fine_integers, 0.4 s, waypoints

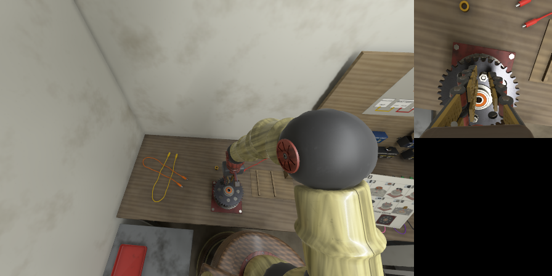R 377 218 138, -1 0 -100, 47 -88 0, 19. Base. Camera 43 220 975, 53 20 -82, 35 -94 0
37696,21835,13824,30434,7660,-103,1884,0,0,0

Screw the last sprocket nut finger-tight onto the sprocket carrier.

37747,21853,13827,30063,8978,-121,0,-1,3,2
